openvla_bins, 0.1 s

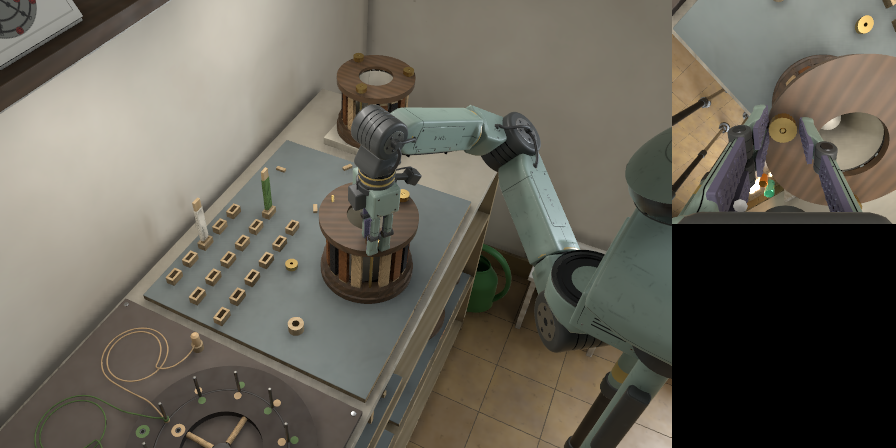R 69 24 1164, 0 69 72, -42 -65 63, 31. Base. Camera 1916, 0 -70 -72

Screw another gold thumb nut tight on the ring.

128 128 128 128 141 141 31 128 128 128
